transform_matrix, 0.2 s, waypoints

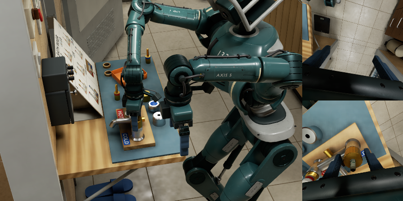R 425 15 100, 0 0 -100, 33 95 0, 58. L 371 467 395, 0 0 -100, 0 100 0, 110. Base. Camera 601 1456 1263, -13 -80 -59, -98 19 -4
right matrix: -0.945 0.326 0.002 0.425 0.326 0.945 0.004 0.015 0.000 0.005 -1.000 0.100; gripper: 0.058
left matrix: -1.000 0.000 0.000 0.371 0.000 1.000 0.000 0.467 0.000 0.000 -1.000 0.395; gripper: 0.110
base: 0.000 0.000 0.000

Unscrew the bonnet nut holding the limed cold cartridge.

right matrix: -0.947 0.321 0.004 0.425 0.321 0.947 0.004 0.015 -0.002 0.005 -1.000 0.100; gripper: 0.013
left matrix: -1.000 0.000 0.000 0.371 0.000 1.000 -0.001 0.466 0.000 -0.001 -1.000 0.395
